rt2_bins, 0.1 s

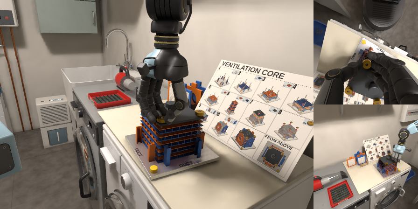R 495 -202 177, -1 0 -100, -6 100 0, 20, tips 0 -19 175, 30 13 176, 0 24 179, -30 14 176. Base. Camera 92 -519 402, 71 60 -36, 65 -76 3

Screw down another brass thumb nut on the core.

0 128 128 128 128 126 88 246 128 128 128 128 128 128 128 128 128 128 128 128 128 128 128
